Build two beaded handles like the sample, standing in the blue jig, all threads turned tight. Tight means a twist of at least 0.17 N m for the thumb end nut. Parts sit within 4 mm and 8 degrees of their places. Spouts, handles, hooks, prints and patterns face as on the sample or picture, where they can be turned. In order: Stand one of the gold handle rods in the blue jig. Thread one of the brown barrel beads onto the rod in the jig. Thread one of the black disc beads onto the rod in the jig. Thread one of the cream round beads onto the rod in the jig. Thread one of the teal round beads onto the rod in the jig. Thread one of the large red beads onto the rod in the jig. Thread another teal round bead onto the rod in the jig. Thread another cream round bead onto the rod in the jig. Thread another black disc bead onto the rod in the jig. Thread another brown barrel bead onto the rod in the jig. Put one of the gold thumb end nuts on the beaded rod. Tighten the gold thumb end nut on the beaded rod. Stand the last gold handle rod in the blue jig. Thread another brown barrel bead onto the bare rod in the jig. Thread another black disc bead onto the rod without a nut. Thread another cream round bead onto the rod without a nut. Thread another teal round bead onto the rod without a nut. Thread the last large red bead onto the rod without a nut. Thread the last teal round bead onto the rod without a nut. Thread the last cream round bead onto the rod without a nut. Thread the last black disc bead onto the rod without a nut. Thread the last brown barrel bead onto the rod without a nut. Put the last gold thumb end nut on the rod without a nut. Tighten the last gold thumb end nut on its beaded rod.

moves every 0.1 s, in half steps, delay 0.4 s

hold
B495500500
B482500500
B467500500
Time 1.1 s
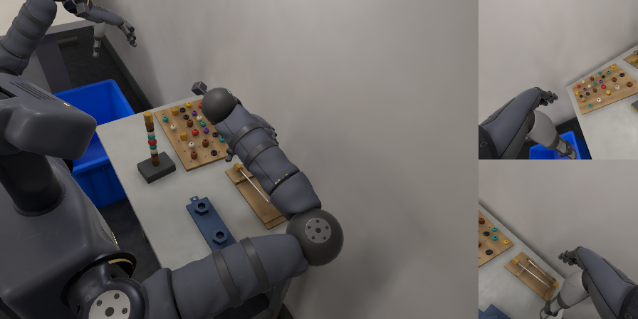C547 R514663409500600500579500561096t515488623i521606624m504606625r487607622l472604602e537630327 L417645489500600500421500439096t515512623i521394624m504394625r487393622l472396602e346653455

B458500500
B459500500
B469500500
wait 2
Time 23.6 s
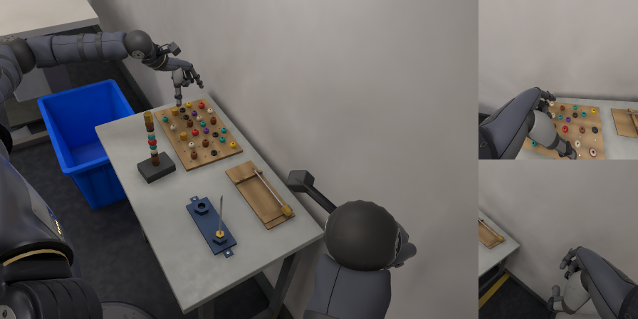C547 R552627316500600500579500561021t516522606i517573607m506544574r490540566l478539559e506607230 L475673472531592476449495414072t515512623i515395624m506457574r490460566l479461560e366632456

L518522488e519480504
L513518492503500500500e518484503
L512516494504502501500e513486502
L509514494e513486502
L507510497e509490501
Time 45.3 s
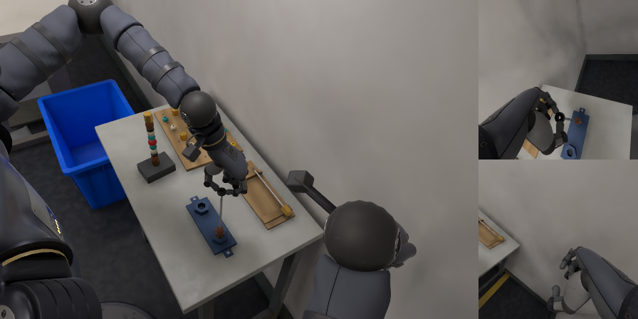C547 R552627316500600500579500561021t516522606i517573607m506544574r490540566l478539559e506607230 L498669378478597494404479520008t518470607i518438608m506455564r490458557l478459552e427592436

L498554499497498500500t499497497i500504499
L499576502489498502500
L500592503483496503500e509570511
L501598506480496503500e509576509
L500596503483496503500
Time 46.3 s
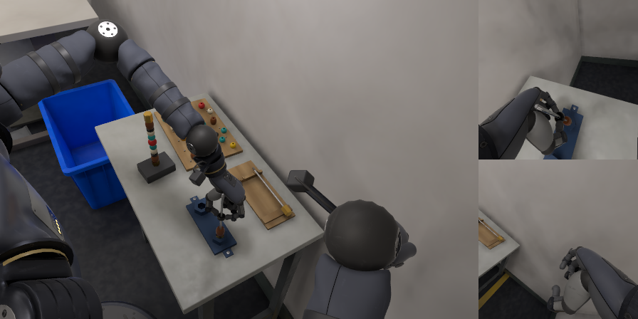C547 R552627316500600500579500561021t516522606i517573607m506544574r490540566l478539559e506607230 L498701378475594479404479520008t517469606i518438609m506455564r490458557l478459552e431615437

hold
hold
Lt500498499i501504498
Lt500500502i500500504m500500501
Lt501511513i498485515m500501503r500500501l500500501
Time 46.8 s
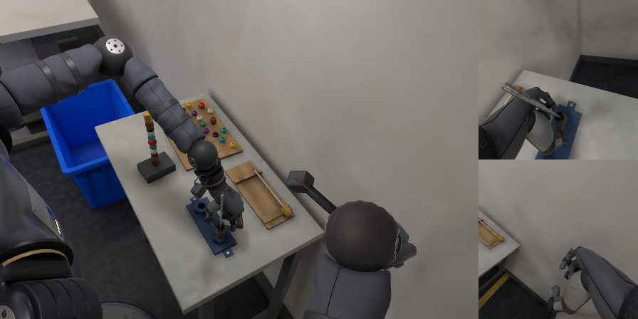C547 R552627316500600500579500561021t516522606i517573607m506544574r490540566l478539559e506607230 L498708378475594479404479520008t517469606i518438609m506455564r490458557l478459552e432619437

Lt498527518i496467517m500501507r500501504
Lt497538513i498461508m500501508l501502503
Lt499528504m500500506r500503504l500501504
L500500500t499517498i501489497m500500504r500502504l500501503
Ll500500502
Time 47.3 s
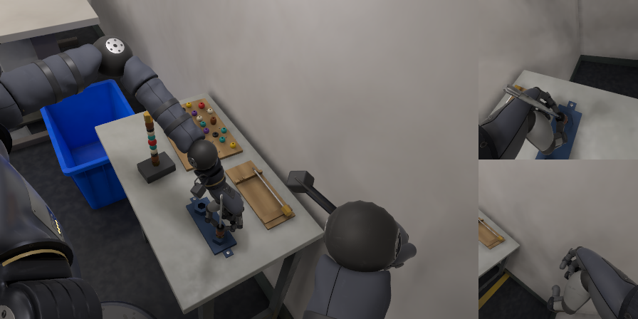C547 R552627316500600500579500561021t516522606i517573607m506544574r490540566l478539559e506607230 L498708378475594479404479520018t518476615i516428621m506456566r490458558l478459552e432619437

Li500498500r500500502l501500502
hold
Lr500499501l500500502
Lr500499501
Ll500500501
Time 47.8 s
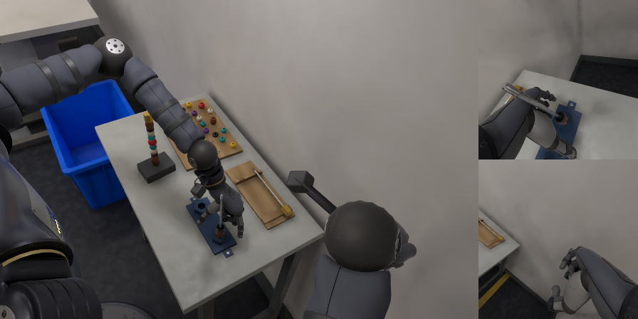C547 R552627316500600500579500561021t516522606i517573607m506544574r490540566l478539559e506607230 L498708378475594479404479520070t515511623i515395623m506457574r490461564l478461557e432619437

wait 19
L501490513t500487502i500514502
L501480530498498499500t500483502i500518502
L497474559498492496500t500486501i500515501e464486530
L490476583496488495500t500491500i500511500e448486542
L482482600493484495500t500491499i500511500e432496547
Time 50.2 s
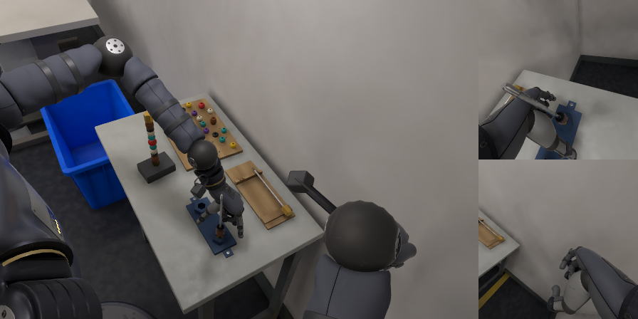C547 R552627316500600500579500561021t516522606i517573607m506544574r490540566l478539559e506607230 L498708378475594479404479520071t515512623i515395624m506457574r490460566l478460559e431619437

L478490607492480494500t500489500i500511500e425504547
L475494607493478493500t500489500i500512500e421504542
L476494606495478494500t500490500i500505500
L475496605495476494500t500492500i500505500
L469498606496472492500t500498499i500506499m500500499
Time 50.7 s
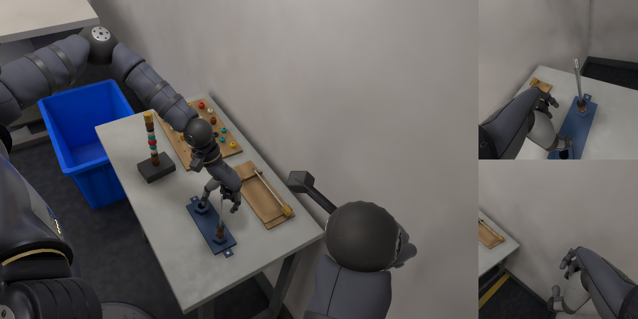C547 R552627316500600500579500561021t516522606i517573607m506544574r490540566l478539559e505607230 L497703395480594474402483513040t515492625i515417626m506457574r490460566l478460559e420617445

L465500605496470492500t500499500i500503500m500499500e429500521
L461502600497468493500t500498500i500502500m500499500e435498515
L460504594499466492500t500493499i500505499m500500498r500500498l501500499e440496511
L458506590500464493500t500498500i500499500m500501500r500500501l501500500e443494508
L457508585502464494500i500498500m500500501r500500501e448496504
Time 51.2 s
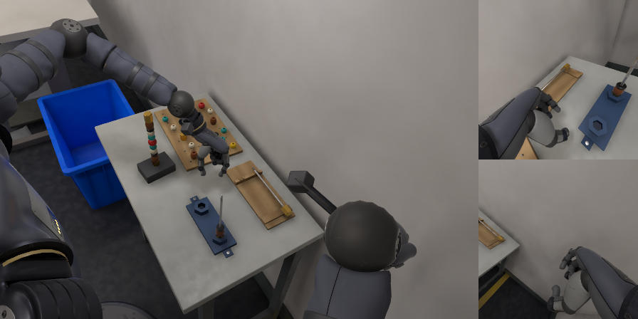C547 R552627316500600500579500561021t516522606i517573607m506544574r490540566l478539559e506607230 L490702426495594465401490488020t515479624i515431625m506457574r490460566l478460559e396619456

L457512577502464494500e442512503
L459510574502464494500
L460512570501466496500
L472516549501476496500
L486524527501488498500
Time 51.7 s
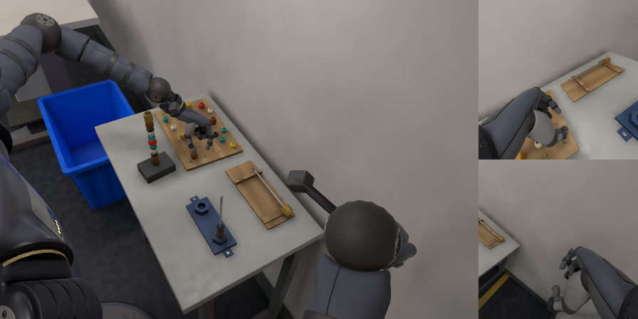C547 R552627316500600500579500561021t516522606i517573607m506544574r490540566l478539559e506607230 L479703451513593466410497457018t515476624i515430625m506456574r490460566l479461559e380619458

L496518509
hold
hold
hold
L500512500
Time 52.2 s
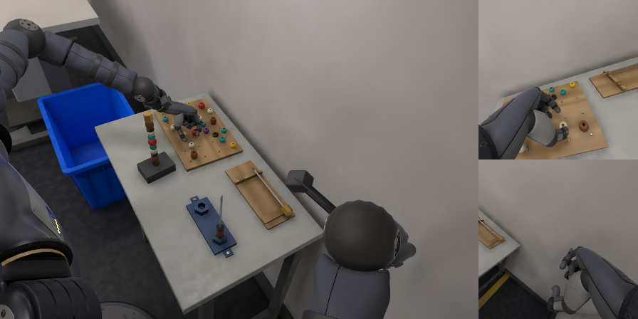C547 R551627316500600500579500561021t516522606i517573607m506544574r490540566l478539559e506607230 L472707464523593470421500439018t515476624i515430625m506456575r490460566l479460559e373623458

L500524500
L500532500
L500532500
L500528500
L500518500
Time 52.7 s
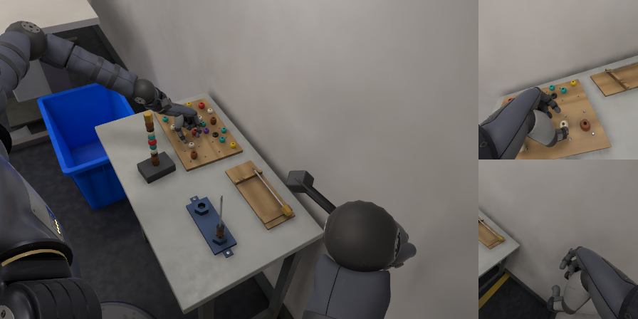C547 R552627316500600500579500561021t516522606i517573607m506544574r490540566l478539559e506607230 L472711464522593470421500439018t515476624i515430625m506456575r490460566l479460559e374625457

hold
L500502500
hold
hold
Lt500496500i500503500
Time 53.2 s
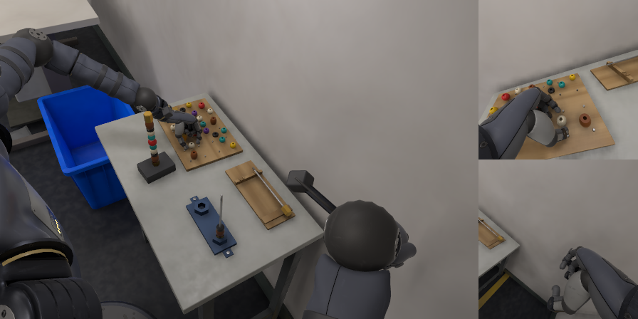C547 R552627316500600500579500561021t516522606i517573607m506544574r490540566l478539559e506607230 L472717464522593470421500439018t515476624i515430625m506456575r490460566l479460559e376628457

Lt500495500i500504500
Lt500495500i500504500
Lt500495500i500504500
Lt500496500i500504500
Lt500496500i500504500
Lt500499500i500501500
Lt500495498i501505498m500500498r500500499
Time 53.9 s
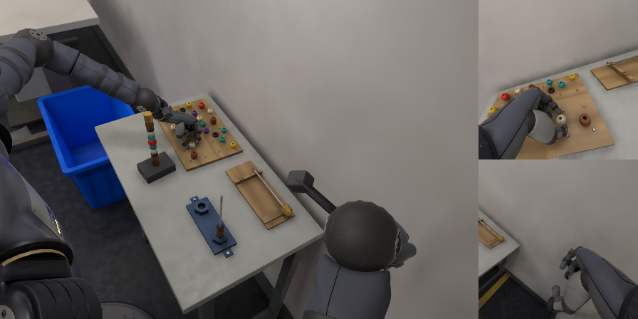C547 R552627316500600500579500561021t516522606i517573607m506544574r490540566l478539559e506607230 L472717464523593470421500439011t515471624i515434625m506456575r490460566l479460559e376628457

L500498500t500491497i501508497m500500497r500500497l500500497
L500484500m500500497
L501464498m500500497r500500497
L509436491500498500500t501492498m500500497r500500497l500500498e488464504
L520414482m500500497r500500497l501499498
L542418466497498500500m500500497r500500497l501499498
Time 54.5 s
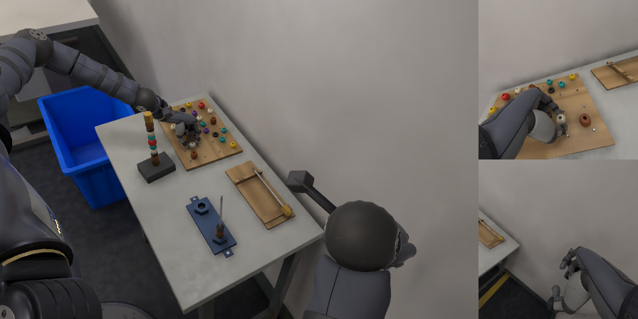C547 R552627316500600500579500561021t516522606i517573607m506544574r490540566l478539559e506607230 L472716464522593470421500439008t515469624i516437625m507456572r490460564l479460558e375628457

L560434450497496500500m500500497r500500497l500499498
L568450433497496500500
L561460421498496499500m500500497r500499497l500500498e550492499
L545466409500498497500e541498497
L529466400501498496500m500500497l500499498e531504498
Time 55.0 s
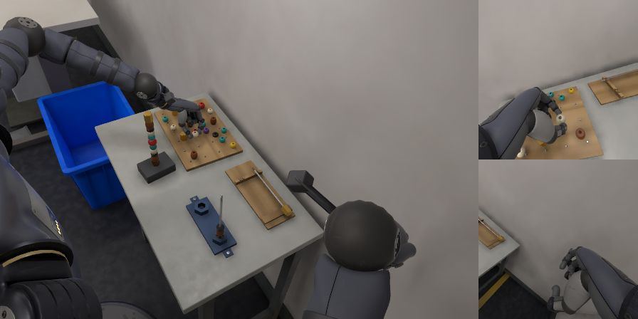C547 R551627316500600500579500561021t516522606i517573607m506544574r490540566l478539559e506607230 L479698459523592470422499438008t515469624i515437625m507456568r490460560l479459554e376620458

L517468397499498494500m500499498r499499499
L514468397499498494500
L513464396
L512462398500500497500r500498499
L510458399501498498500e558490487
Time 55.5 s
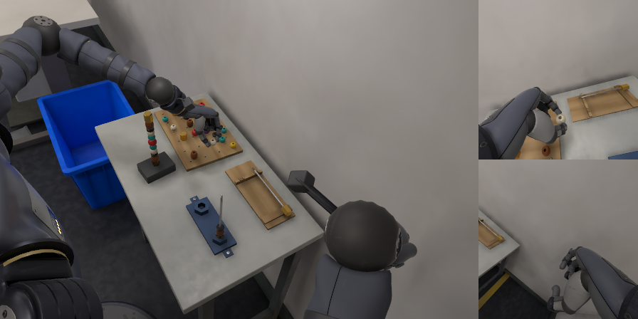C547 R552628316500600500579500561021t516522606i517573607m506544574r490540566l478539559e506608230 L491688435526592470424501435008t515469624i515436625m507456564r491459557l478459551e387621457

L509454401e565478485
L508448403500498503500
L507448404501498506500
L507446407501498506500
L504450415501498506500e573464463
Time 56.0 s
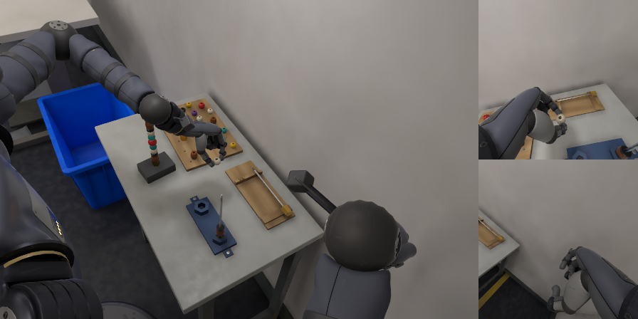C547 R552627316500600500579500561021t516522606i517573607m506544574r490540566l478539559e506607230 L494677408529591471425503434008t515469624i515436625m507455563r490457556l478458551e401619454

L502472438
L502498467
L501508488499500502500
L500504497
hold
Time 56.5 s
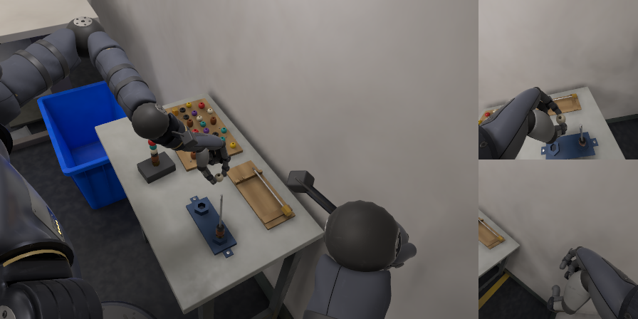C547 R552627316500600500579500561021t516522606i517573607m506544574r490540566l478539559e506607230 L496664384526593473426501432008t515469624i515436625m507455563r490457556l478458551e419612446

hold
hold
L503502492
L506504487499500502500
L509506484
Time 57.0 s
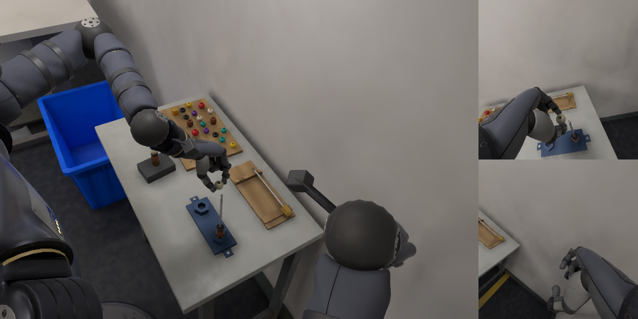C547 R552627316500600500579500561021t516522606i517573607m506544574r490540566l478539559e506607230 L496665381525593472426500432008t515469624i515436625m507455563r490457556l478458551e421613445

L509506484500500503500
L505506489
L502506497
L499510502
L499516502
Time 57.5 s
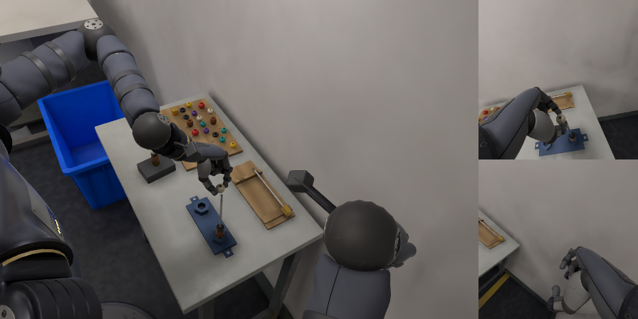C547 R552627316500600500579500561021t516522606i517573607m506544574r490540566l478539559e506607230 L497666378524593472426499432008t515469624i515436625m507455563r490457556l478458551e425613442

L500532500e503516500
L500550500e504522498
L500568500
L499582502
L500588500e502554494
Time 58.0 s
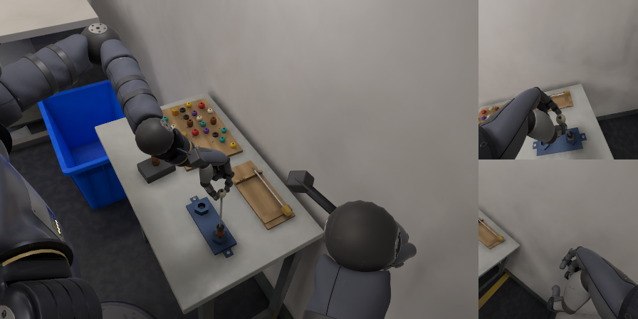C547 R552627316500600500579500561021t516522606i517573607m506544574r490540566l478539559e506607230 L498668377524593472426498432008t515469624i515436625m507455563r490457556l478458551e425615442

L498590499e501554491
L498578499e503544490
L500562500
L500540500
L499524502
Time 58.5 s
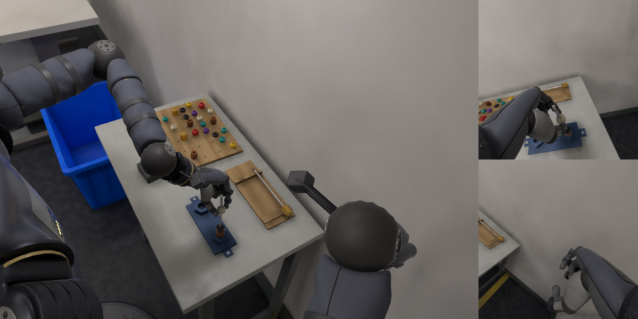C547 R552627316500600500579500561021t516522606i517573607m506544574r490540566l478539559e506607230 L498689377524593472426498432008t515469624i515437625m507455563r490457556l478458551e426629440

L499510502
hold
hold
hold
Lt501496499i501503499
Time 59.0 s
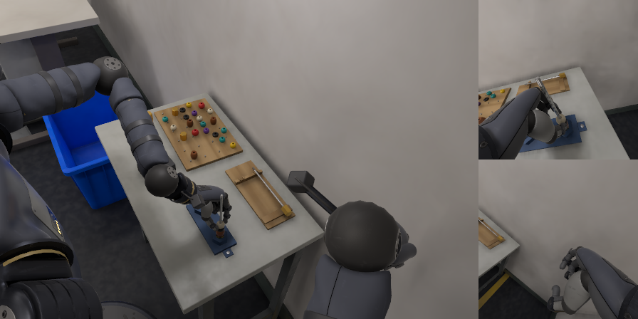C547 R552627316500600500579500561021t516522606i517573607m506544574r490540566l478539559e506607230 L498702377524593472426498432008t515469624i515437625m507455563r490457556l478458551e426635439

L500500500t499500500i500501500
Lt500502500i500499500
L499498502t500503500i500497500
L491490509t500504500i500496500
L483480520500498500500
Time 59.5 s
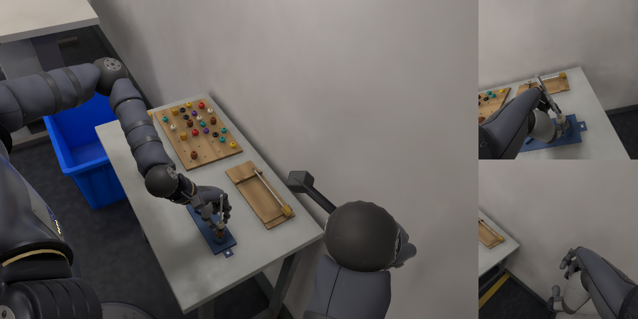C547 R552627316500600500579500561021t516522606i517573607m506544574r490540566l478539559e506607230 L498702377524593472426498432009t516469624i516436625m507455563r490457556l478458551e426635439

L477472545500496500500t500504500m500501505r500502504l500502504e462474532
L478468573500494500500t500503500i500499500m500502507l500501503e447466541
L487478591500490500500t500503500i500499500m500502507r500502507l501502506e438470542
L497490601500486500500i500499500m499500506r500500504l500500503e441478534
L505498604500484500500m499500504r500500502l500500503e450482526
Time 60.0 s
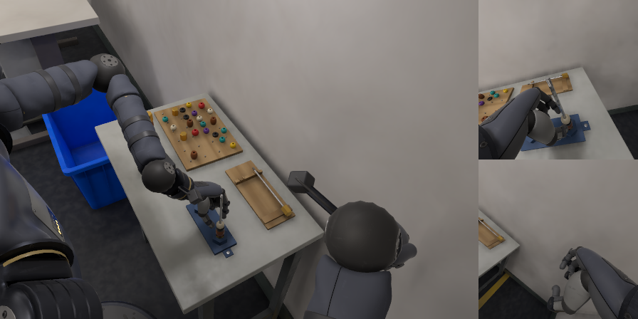C547 R552627316500600500579500561021t516522606i517573607m506544574r490540566l478539559e506607230 L495698382524593473428498431016t515474624i515432625m507455564r490457557l478459552e421632443

L506498605500484500500m500500502r500500502l500500502e453486521
L506498605500482500500m500500502e454490519
L506496605501482498500r500500502e460490515
L505496604501484498500r500500502l501500501e467488511
L505496604501484498500e471490509
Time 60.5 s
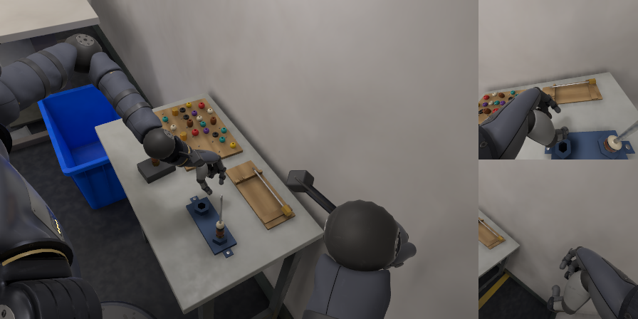C547 R552627316500600500579500561021t516522606i517573607m506544574r490540566l478539559e506607230 L494695409527593475437498423018t515477624i515430625m506457573r490459563l478460558e407626452

L505498604500484500500e478492507
L506496605500484500500l500501501e481492506
L505496604501484498500e485496504
L505496604501484498500e492500501
L505498604500484500500e494496501
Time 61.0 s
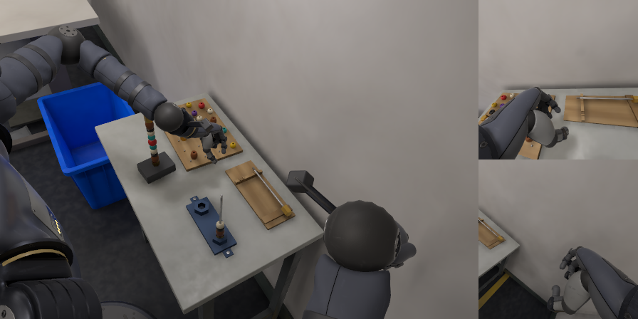C547 R552627316500600500579500561021t516522606i517573607m506544574r490540566l478539559e506607230 L496694437531593480449499414018t515477624i515430625m506457574r490459566l479460559e398623455

L505500604502482501500e506498499
L506506602503482500500e510504497
L508516596501484498500e516508494
L504544577501488498500
L502566553503492500500
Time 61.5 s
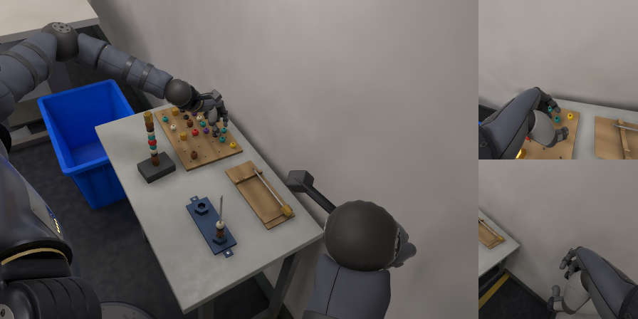C547 R552627316500600500579500561021t516522606i517573607m506544574r490540566l478539559e506607230 L498694466534593485463499407018t515477624i515430625m506457574r490459566l479461560e396622455

L501562526
L500544507500498500500
L498522499
L498506499
hold
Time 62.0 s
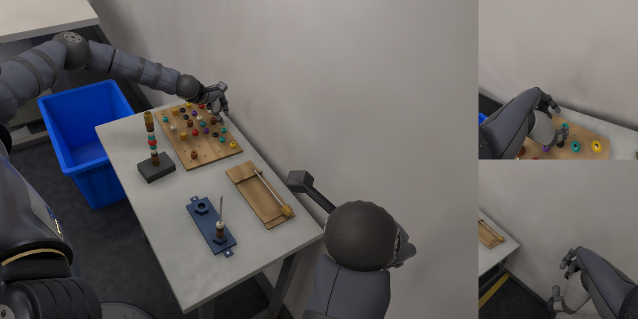C547 R552627316500600500579500561021t516522606i517573607m506544574r490540566l478539559e505607230 L499705484536593490472500404018t515477624i515430625m506457574r490459566l479461560e401629453

hold
hold
L500512500
L500522500
L500530500
L500532500
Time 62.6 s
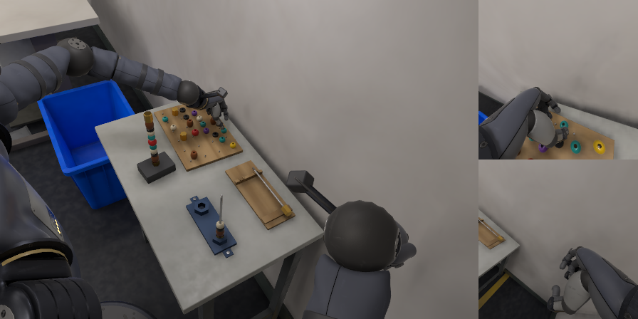C547 R552627316500600500579500561021t516522606i517573607m506544574r490540566l478539559e506607230 L499708484536593489472500404018t515477624i515430625m506457574r490459566l479461560e402631453

L501528498
L500516500e510504497
L500508500
hold
hold
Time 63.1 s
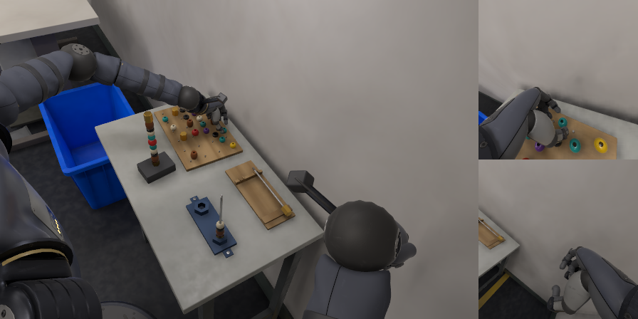C547 R552627316500600500579500561021t516522606i517573607m506544574r490540566l478539559e506607230 L499715484536593489472500404018t515477624i515430625m506457574r490459566l479461560e404635451

hold
Lt500495500i500503500
hold
Li500503500
Lt500496500i500503500
Li500503500
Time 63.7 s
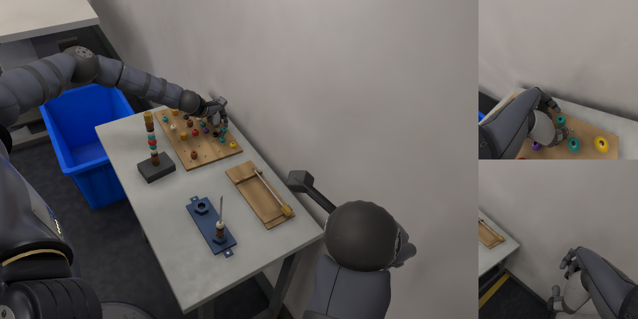C547 R552627316500600500579500561021t516522606i517573607m506544574r490540566l478539559e506607230 L499717484536593490472500404017t515476624i515430625m506457574r490459566l479461560e405635451

Lt500496500i500503500
Lt500496500i500504500
Lt500501500i499500500
Lt500497499i500504499m500500499r500500499l500499499
Lt500494498i501507498m500500497r500500497l501500497
L498492499t500493498i501506498l501500497
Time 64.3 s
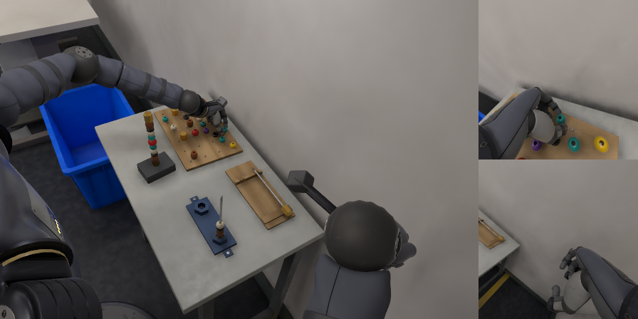C547 R552627316500600500579500561021t516522606i517573607m506544574r490540566l478539559e506607230 L499717484536593490472500404009t515470624i516434625m506457574r490459566l479461560e405635451

L500478497t501492498i501507498m500500497r500500497l501500497
L500460483500502500500m500500497r500500497l501500497
L497446459500506500500m500500497
L498442434500512500500m500500497r500500497l500500498
L499448416500514500500t500492498m500500497l500500498e475468511
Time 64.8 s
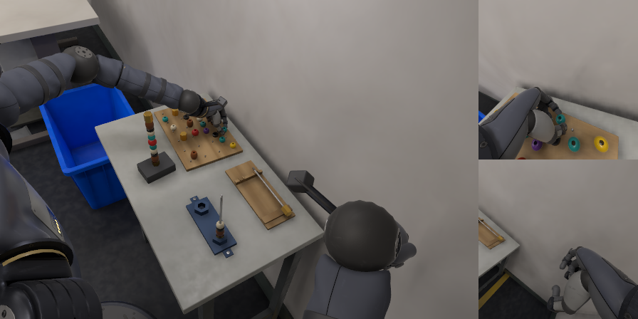C547 R552627316500600500579500561021t516522606i517573607m506544574r490540566l478539559e506607230 L499716484536593490472500404007t515469624i516436625m506457572r490459563l479461558e404635451

L499458406500514500500m500500497r500499497l500499498e487472508
L498462403500514500500
L499460406499514502500m500499497l500499499
L499458406497516500500r499499498l500499499
L499460406498516499500e502480501
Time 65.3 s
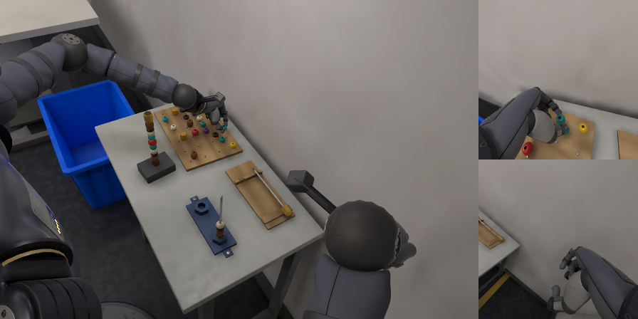C547 R552627316500600500579500561021t516522606i517573607m506544574r490540566l478539559e506607230 L499703471535593487466500406007t515468624i516436625m506457567r490460559l479461554e398628454

L499460406500514500500e514478498
L500458404500514500500m500499499r500499499l500499499e517478497
L500460404499516502500
L499460406499516502500
L499458406500514500500
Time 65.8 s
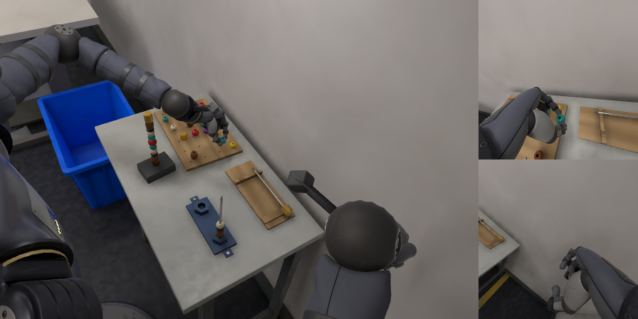C547 R552627316500600500579500561021t516522606i517573607m506544574r490540566l478539559e506607230 L498691442534593482452500412007t515468624i516436625m506456563r490458556l479459552e398621455

L497460404500514500500e531480490
L497460404499516502500e540474485
L499460406499516502500e542478483
L500460404498514499500e548478478
L500460407498514499500
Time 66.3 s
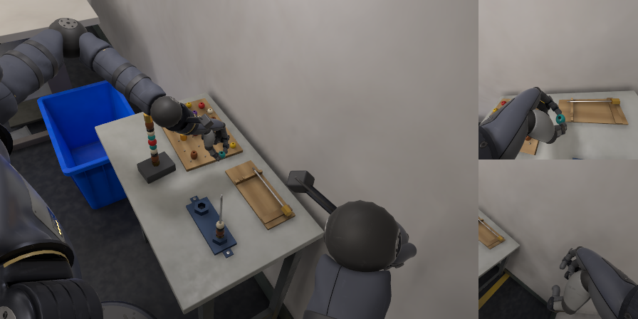C547 R552627316500600500579500561021t516522606i517573607m506544574r490540566l478539559e506607230 L497680416530593478441501419008t515468624i516436625m506455562r490457556l478458551e405617453

L499460411500514500500
L497470424500512500500
L499478450500508500500
L500488473
L499494487499502502500
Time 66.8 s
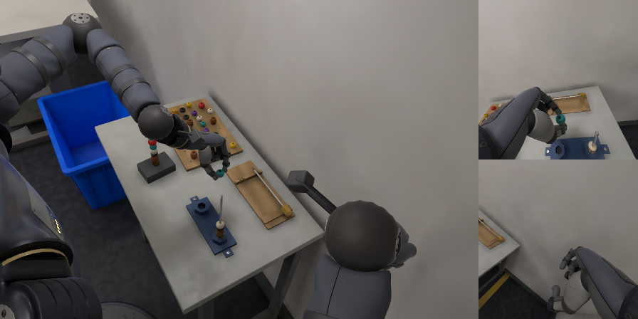C547 R552627316500600500579500561021t516522606i517573607m506544574r490540566l478539559e506607230 L496669391527593474431500428008t515468624i516436625m506455562r490457556l478458551e417611447

hold
hold
hold
hold
L503502492
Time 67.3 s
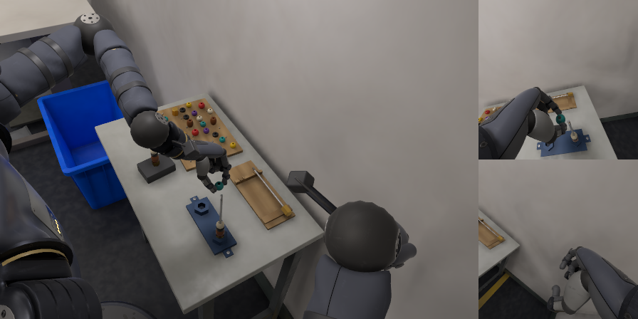C547 R552627316500600500579500561021t516522606i517573607m506544574r490540566l478539559e505607230 L496665381525593473427500432008t515468624i516436625m506455562r490457556l478458551e422609444

L506502487501500498500
L509502484
L509502484e516494487
L504506491
L500508497
L500512500
